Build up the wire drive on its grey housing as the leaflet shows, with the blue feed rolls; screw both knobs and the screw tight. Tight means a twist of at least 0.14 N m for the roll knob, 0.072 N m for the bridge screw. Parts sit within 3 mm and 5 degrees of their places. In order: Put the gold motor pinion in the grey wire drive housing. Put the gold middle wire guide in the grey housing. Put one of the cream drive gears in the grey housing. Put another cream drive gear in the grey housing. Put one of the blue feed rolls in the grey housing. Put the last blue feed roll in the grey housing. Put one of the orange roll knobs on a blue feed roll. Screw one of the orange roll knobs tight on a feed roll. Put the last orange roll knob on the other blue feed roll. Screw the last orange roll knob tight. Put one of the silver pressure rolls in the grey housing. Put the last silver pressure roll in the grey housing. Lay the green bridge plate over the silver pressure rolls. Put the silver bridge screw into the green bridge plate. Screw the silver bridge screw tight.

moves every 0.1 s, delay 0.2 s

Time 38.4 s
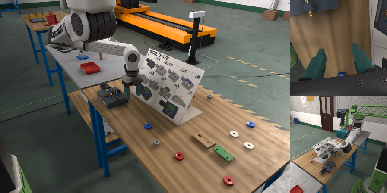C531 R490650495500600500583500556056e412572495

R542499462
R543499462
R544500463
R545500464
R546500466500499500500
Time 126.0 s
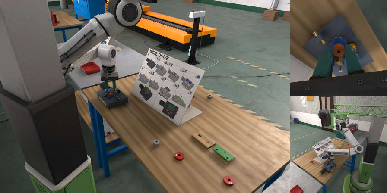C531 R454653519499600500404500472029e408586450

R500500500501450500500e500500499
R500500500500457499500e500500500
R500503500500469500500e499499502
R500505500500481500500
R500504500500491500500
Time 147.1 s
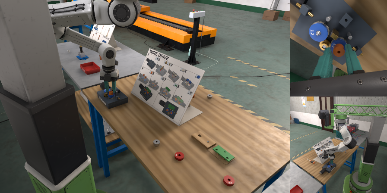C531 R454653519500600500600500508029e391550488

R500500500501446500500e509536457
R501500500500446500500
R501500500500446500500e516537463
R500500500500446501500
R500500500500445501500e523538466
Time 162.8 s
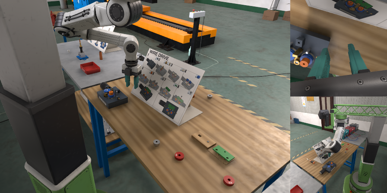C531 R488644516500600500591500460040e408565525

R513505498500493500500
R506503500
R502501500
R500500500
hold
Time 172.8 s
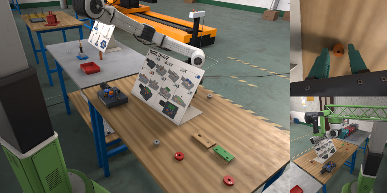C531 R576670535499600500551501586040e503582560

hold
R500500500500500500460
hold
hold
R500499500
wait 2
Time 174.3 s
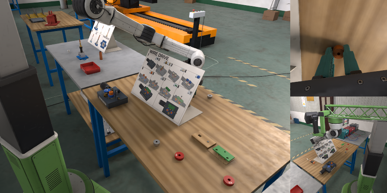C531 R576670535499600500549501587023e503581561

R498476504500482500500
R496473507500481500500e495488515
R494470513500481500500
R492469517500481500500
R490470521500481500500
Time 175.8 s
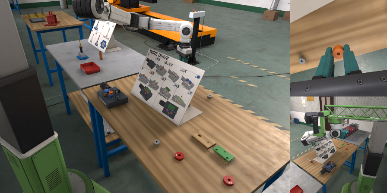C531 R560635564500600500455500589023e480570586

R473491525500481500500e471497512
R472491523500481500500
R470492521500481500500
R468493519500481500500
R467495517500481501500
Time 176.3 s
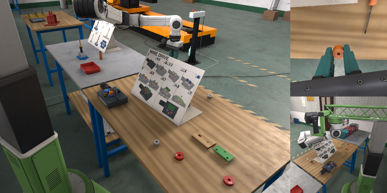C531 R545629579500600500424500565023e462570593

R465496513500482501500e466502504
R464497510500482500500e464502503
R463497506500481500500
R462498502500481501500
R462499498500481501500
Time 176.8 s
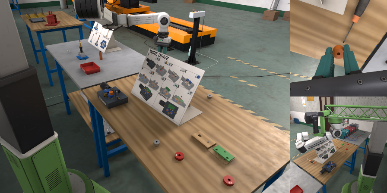C531 R526627587500600500406500535023e442572595

R462500495500481500500
R464501492500481500500
R464501490500481500500e466507490
R465502488500481500500e466496494
R465503485500481501500e466495493
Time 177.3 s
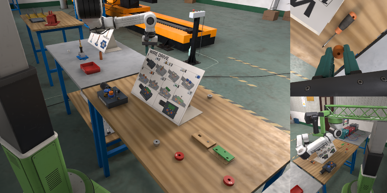C531 R508627585500600500400500504023e426577592

R466503483500482501500e468503488
R467504481500482500500e468509483
R468505480500481500500e468500487
R469506480499481500500e469496487
R470508479499481500500e470504481
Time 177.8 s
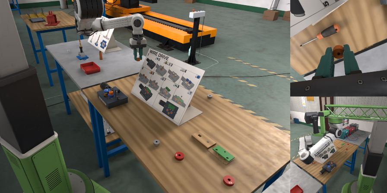C531 R488629576500600501406500466023e405578585

R471509478500481500500e471511476
R473511478500481500500
R475513479500481501500
R479514482500482501500
R484515486500482500500
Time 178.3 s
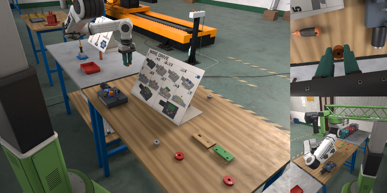C531 R472634565500600500424500435023e389583572

R489515490500481500500
R493514493500482500500
R497511496500486500500
R499508499500490500500
R500504500500494500500
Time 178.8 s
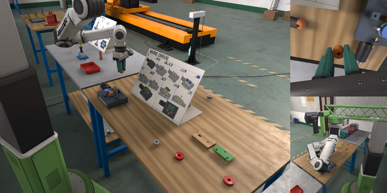C531 R466642559500600500450500414023e383590560

hold
hold
R500500500 B499501500
B491500500
B477499500
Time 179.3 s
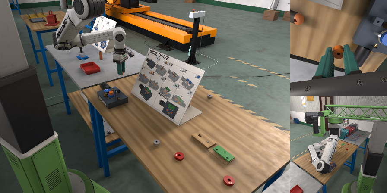C531 R466643559500600500456500410023e383591559

B463499500
R499499499 B453498500
B449498499
B451498499
B457499500
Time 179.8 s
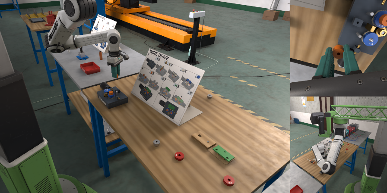C531 R457643546500600500456500410023e375591546

B469499500
B484499500
hold
hold
hold
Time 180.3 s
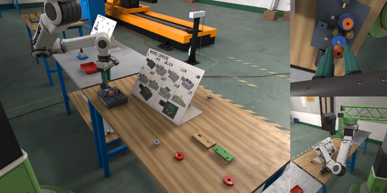C531 R447643530500600500456500410023e364591529

hold
hold
R500507499 B500500500
R500513499
R500515499
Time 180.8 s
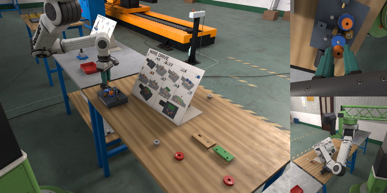C531 R447644530500600500456500410023e364591529

R500514500
R500509499
hold
hold
hold
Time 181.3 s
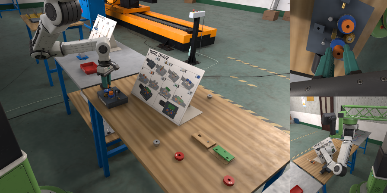C531 R447650529500600500456500410023e364593527

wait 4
R499500501
R498502503
R498505503
R499508501
R500508500
R500505499
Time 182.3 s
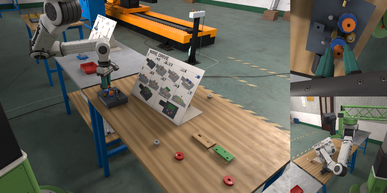C531 R446652530500600500456500410023e363593526

R500504499
R500504500
hold
hold
R500501500500514500500
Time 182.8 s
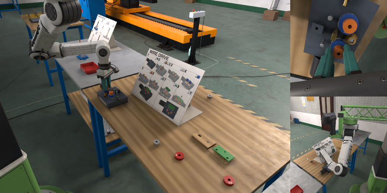C531 R446654530500600500456500410023e363593526

R500501500500529500500
R500501500500542500500e503472532
R500501500500550500500
R500501500500554500500
R500501500500555501500
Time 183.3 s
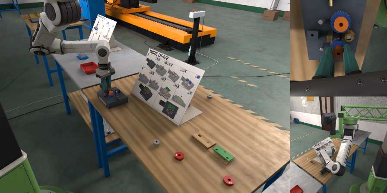C531 R446654530500600500427501432023e363586534

R500501500500556501500e519463537
R500501500500556501500
R500501500500555501500
R500501500500555500500e528465529
R500501500500555500500
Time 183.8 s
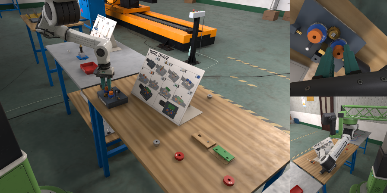C531 R446654530500600500407500535023e374564555

R500501500500555501500
R500501500500554501500e521482514
R500501500500554500500e507496503
R500501500501555500500e501500501
R500501500501555500500e500501500
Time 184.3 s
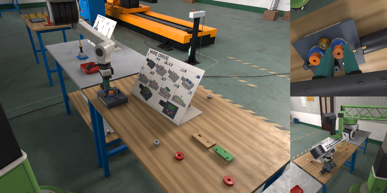C531 R446655530500600499480501598023e385551564

R500501500500555500500e500502499
R500501500500555500500e500501500
R500501500500555500500e501501500
R500501500500554500500e502501500
R500501500501554500500e501501500
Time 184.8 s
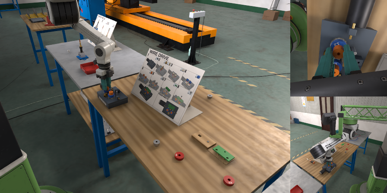C531 R446655530500600500573500568023e385551565

R500501500501555500500e500501500
R500501500500555500500e499500500
R500501500500555500500e500502499
R500501500500555501500e499502500
R500501500500554501500e501502500
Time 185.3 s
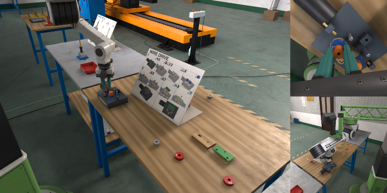C531 R446655530501600500597499474023e386550565

R500501500500554500500e501499501
R500501500500555500500e501501500
R500501500500555500500e501501500
R500501500500553500500e501499501
R500501500500544500500e500502499
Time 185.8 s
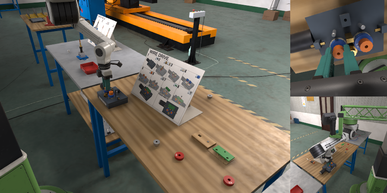C531 R446655530500600500529500404023e386550565

R500501500500530500500e501502499
R500501500500515500500
hold
hold
R500501500501500500514
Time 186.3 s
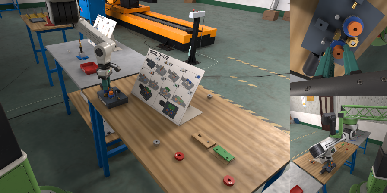C531 R446655530500600500472500404023e387549566

R500501500501500500506
hold
hold
hold
R500499500
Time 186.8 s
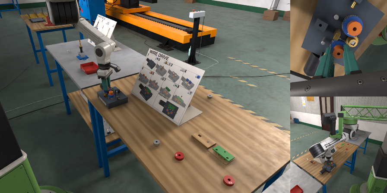C531 R446655530500600500472500404029e387550566

R500498500500499500500
R500496500500494500500
R500493500500487500500
R500495500500478500500e483511491
R499498500500470500500e480518487
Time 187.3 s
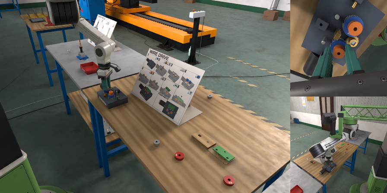C531 R446654530500600500478500402029e385550565

R500500500500460500500
R500500500500453500500e475530478
R500500500500449500500
R500500500500448500500
R500500500500448500500e480535470
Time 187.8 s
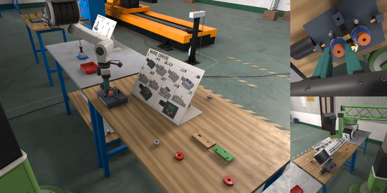C531 R446653530500600500545500411029e373563555

R500500500501449500500
R500500499501449500500e486535467
R500500499500448500500
R500500499500448500500e493535465
R501500500501449500500
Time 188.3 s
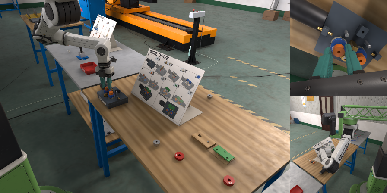C531 R446653530500600500599500486029e364581538

R500500500500449500500e499533463
R500500500500449500500
R500500500500448501500e506532462
R500500499500448501500
R500500500501449500500e509523470
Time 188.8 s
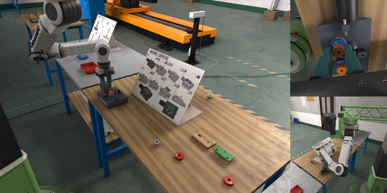C531 R446653530501600500568500573029e364599518

R500500500501449500500e505512485
R500499500500448500500e502504496
R500499500500448500500e501501499
R501500500500449500500e501501499
R501500499500449500500e501501499
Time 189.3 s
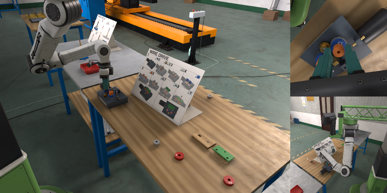C531 R446653530500600500479500598029e366605510

R500500499500448500500e500500499
R500500500500448500500e500500499
R500500500500448500500e500501499
R500500500500448500500e500501499
R500499500500448500500e500501500
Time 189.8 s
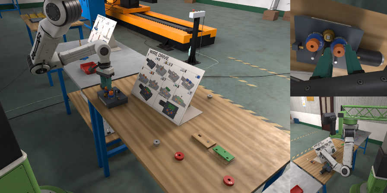C531 R446653530500600500408500539029e366606509

R500499500500449500500e498498503
R500500500500453500500e500500499
R499501500500458500500e501503494
R500503499500469500500
R500505500500480500500
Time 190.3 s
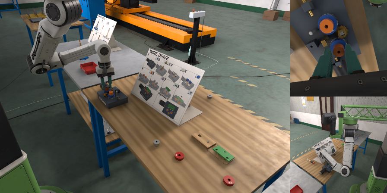C531 R446653530500600500413500451029e367606508

hold
R500501500500497500500
hold
R500500499500500500471
hold
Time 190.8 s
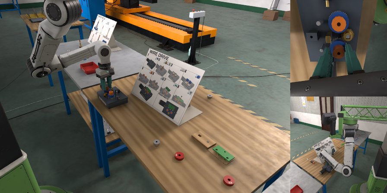C531 R446655530500600500428500430029e368609505

hold
hold
hold
hold
hold
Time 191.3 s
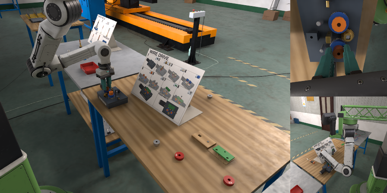C531 R446655530500600500428500430023e368609505

hold
R500500500500514500500
R500500500500529500500
R500500500500542500500
R500500500500550500500
R500500500500554500500
R500500500500555500500
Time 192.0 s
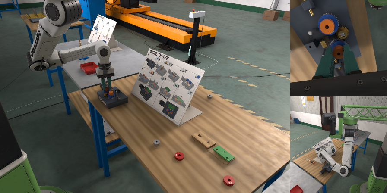C531 R446655530500600500402500480023e364599518

R500500500500555500500
R500500500500555500500
R500500500500555500500
R500500500500555500500
R500500500500554500500
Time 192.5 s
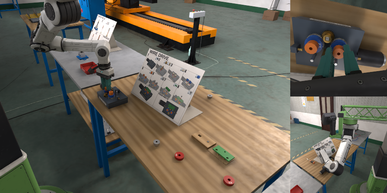C531 R446655530500600500432500573023e365581539

R500500500500554500500
R500500500500555500500
R501500500500555500500
R501500500500555500500
R501500500500555500500
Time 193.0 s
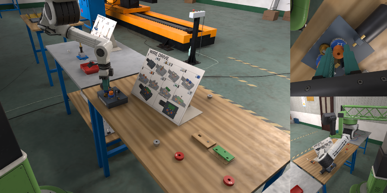C531 R446655530500600500526500596023e375562557

R500500500500555500500e525473519
R500500500500555500500e514487509
R500500500500555500500e504497502
R500500500500555500500e501500500
R500500500500555500500e501500500
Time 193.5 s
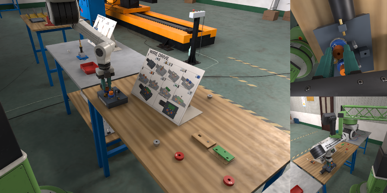C531 R446655530500600500596500528023e385551565

R500500500500555500500e501499501
R500500500500555500500e500500500
R500500500501555500500e500501500
R500500500500555500500e500500500
R500500500500555500500e501500500
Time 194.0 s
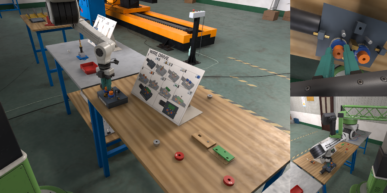C531 R446655530500600500574500433023e386551565

R500500500500555500500e501500500
R500500500500553500500e501500500
R500500500500544500500e498503498
R499500500500532500500e501501499
R499500500500518500500
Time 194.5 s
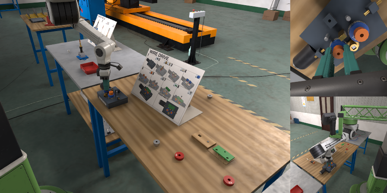C531 R446655530500600500488500401023e386551565

hold
hold
R500500501500500501515
R500500501500500501506
hold
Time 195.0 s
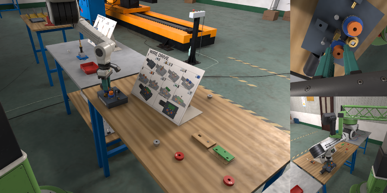C531 R446655530500600499472499404023e387550565

hold
hold
R500499499
R500499499501499500500
R500496500501494499500
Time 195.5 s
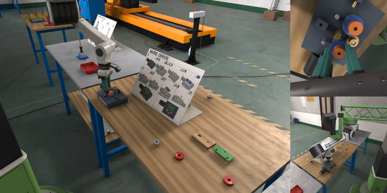C531 R446655530500600500472499404029e387550565

R500493500500487499500
R499495500500478500500
R500499499500470500500e481518488
R500500499500460500500
R500500500500453500500e474532477
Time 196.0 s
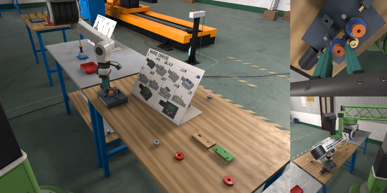C531 R446653530500600500503500400029e381554562

R500500500500449500500
R500500500500448500500
R500500500500449500500e481534470
R500500500500449500500
R500500499501448500500
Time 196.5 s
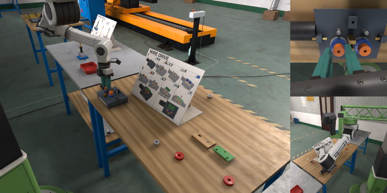C531 R446653530500600500581500442029e368571548

R500500500501448500500e490535466
R500500499500449500500
R500499500500449500500e497534464
R500500500500449500500
R501500499500448500500e503533462
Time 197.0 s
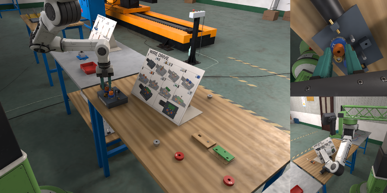C531 R446653530500600500594500533029e363589530

R500500499500448501500
R500500500501448501500e510531462
R500500501501449500500e508521473
R500499500500449500500e504508489
R500500500500449500500e501501498
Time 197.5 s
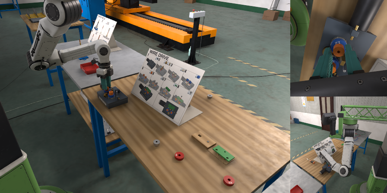C531 R446653530501600500526500596029e365604511

R500500500500448500500e501500500
R500500499500448500500e501501500
R500499500500448500500e501501500
R500500500500449500500e501501499
R500500500500449500500e501501499
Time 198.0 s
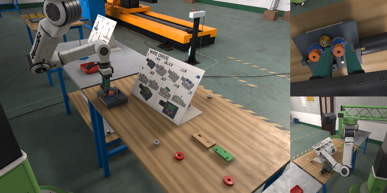C531 R446653530500600500436500577029e366605510

R500500500500448500500e501501499
R501499500500448500500e500501499
R500500500500448500500e500500499
R500500500500449500500e500500499
R500500499500452500500e499500500
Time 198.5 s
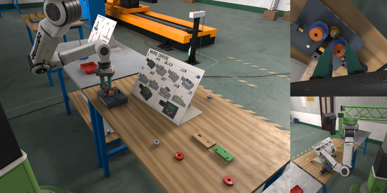C531 R446653530500600500400500492029e366606510

R500500499500457500500e499500500
R500503500500469500500e499499501
R500506500501481500500
R500505500501491500500
hold
